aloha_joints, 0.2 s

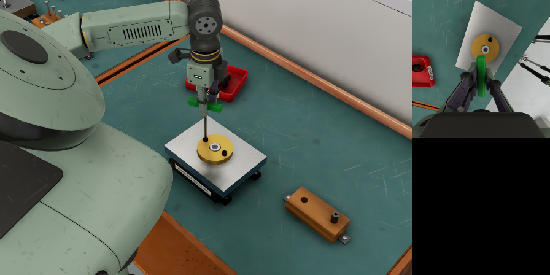R joints -68 117 68 115 56 97 -154, 603 5 200, 0 0 -100, -99 -16 0, 14. Torso joints 575. Base. Camera -151 -450 1006, 60 36 -72, 51 -86 -1
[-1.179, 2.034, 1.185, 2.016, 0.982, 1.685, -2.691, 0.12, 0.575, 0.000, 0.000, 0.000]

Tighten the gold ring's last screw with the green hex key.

[-1.171, 2.009, 1.180, 2.025, 1.000, 1.697, -2.811, 0.00, 0.575, 0.000, 0.000, 0.000]
